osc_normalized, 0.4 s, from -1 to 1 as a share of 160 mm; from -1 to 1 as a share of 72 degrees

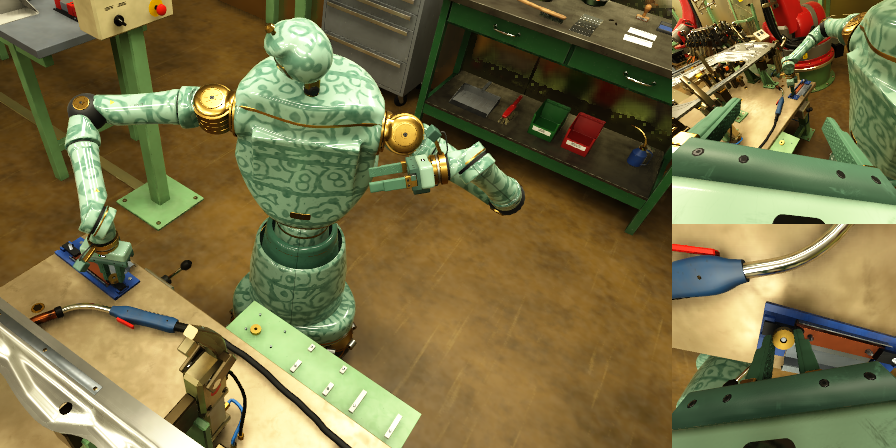R 402 -458 725, 0 -1 -100, -4 -100 1, 27. L 363 166 1129, 10 -95 -29, -91 3 -41, 110. Base. Camera 1219 66 1824, -71 3 -70, -7 99 11

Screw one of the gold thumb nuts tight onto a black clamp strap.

[-0.003, 0.001, -0.001, 0.003, -0.009, -0.601, 0.99, 0.000, 0.000, 0.000, 0.000, 0.000, 0.000, -1.00, 0.000, 0.000, 0.000]
